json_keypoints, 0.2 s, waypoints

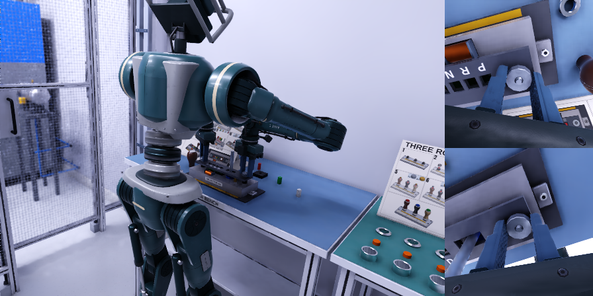R 288 -119 88, 0 0 -100, -16 -99 0, 29. L 283 105 86, 0 -1 -100, 44 90 -1, 28. Base. Camera -655 -759 540, 74 60 -30, 65 -76 8
{"right": {"points": [288.7, -119.4, 208.1, 292.3, -94.8, 88.1, 284.3, -143.2, 88.0]}, "left": {"points": [283.4, 106.4, 205.6, 293.9, 126.8, 85.3, 272.8, 83.4, 85.8]}, "base": [0.0, 0.0, 0.000]}

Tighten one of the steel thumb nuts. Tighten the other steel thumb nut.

{"right": {"points": [286.4, -117.5, 209.1, 297.7, -101.2, 89.1, 274.8, -132.8, 89.0]}, "left": {"points": [280.9, 106.6, 205.6, 296.6, 116.9, 85.5, 266.1, 93.5, 85.7]}, "base": [0.0, 0.1, 0.000]}
